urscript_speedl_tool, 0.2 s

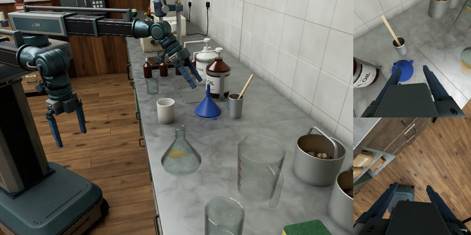R -344 472 729, 0 100 0, -55 0 -83, 80. L 63 426 1023, 55 80 -23, -39 1 -92, 60. Camera 581, -2 50 87, 100 3 0

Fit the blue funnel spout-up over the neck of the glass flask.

speedl(in_tool([0.000, 0.001, 0.000, 0.00, 0.00, 0.00]), a=5) # right
rq_move(0) # right
speedl(in_tool([-0.023, -0.164, -0.015, 0.13, 0.00, -0.18]), a=5) # left
rq_move(64) # left
